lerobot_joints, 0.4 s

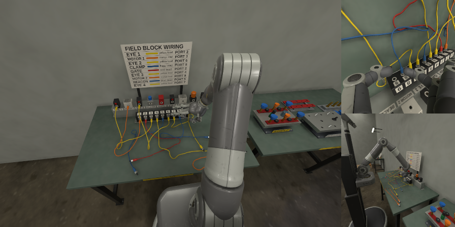R joints 13 34 -6 107 28 55 -136, 602 -52 107, 15 41 -90, 29 85 44, 24, tips 0 -25 157, 30 122 159, 0 23 160, -30 125 157. Torso joints 796. Base. Head -8 47. Camera 18 146 815, 67 -9 -73, -14 -99 0
{"j1.pos": 13.1, "j2.pos": 33.5, "j3.pos": -6.5, "j4.pos": 107.0, "j5.pos": 27.6, "j6.pos": 55.3, "j7.pos": -135.8, "grip.pos": 16, "thumb_x.pos": 0.0, "thumb_y.pos": -24.6, "thumb_z.pos": 157.3, "index_x.pos": 30.3, "index_y.pos": 122.3, "index_z.pos": 159.1, "middle_x.pos": 0.0, "middle_y.pos": 22.6, "middle_z.pos": 160.1, "ring_x.pos": -30.3, "ring_y.pos": 124.5, "ring_z.pos": 157.1, "t1.pos": 796.2, "forward.pos": 0.0, "left.pos": 0.0, "turn_left.pos": 0.0, "pan.pos": -7.9, "tilt.pos": 47.1}

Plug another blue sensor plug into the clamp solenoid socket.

{"j1.pos": -0.6, "j2.pos": 24.2, "j3.pos": -23.0, "j4.pos": 121.1, "j5.pos": 33.5, "j6.pos": 37.2, "j7.pos": -97.7, "grip.pos": 16, "thumb_x.pos": 0.0, "thumb_y.pos": -24.5, "thumb_z.pos": 157.4, "index_x.pos": 30.3, "index_y.pos": 125.3, "index_z.pos": 156.2, "middle_x.pos": 0.0, "middle_y.pos": 23.1, "middle_z.pos": 160.0, "ring_x.pos": -30.3, "ring_y.pos": 124.8, "ring_z.pos": 157.1, "t1.pos": 795.7, "forward.pos": 0.2, "left.pos": 0.0, "turn_left.pos": 0.0, "pan.pos": -7.9, "tilt.pos": 47.1}
